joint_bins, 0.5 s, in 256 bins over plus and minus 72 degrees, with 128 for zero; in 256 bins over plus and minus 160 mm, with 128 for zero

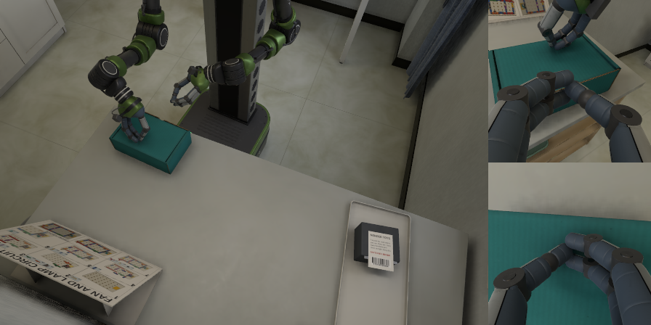R joints -10 12 102 51 -89 93, 583 -24 878, 34 25 -91, 19 -96 -19, 0, tips 0 -6 144, 12 4 146, -12 2 144. L joints -9 -30 133 65 -67 37, 416 30 930, 81 -44 -38, -48 -88 0, 0, tips 0 4 145, 12 -5 146, -12 -5 146. Torso joints 577. Base. Camera 1042 563 1904, -46 -18 -87, -44 90 4

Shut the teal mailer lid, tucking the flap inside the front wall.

133 130 137 134 117 135 0 128 128 128 128 128 128 128 129 128 141 131 136 109 124 137 33 128 142 130 128 115 130 128 116 129 128 128 128 128
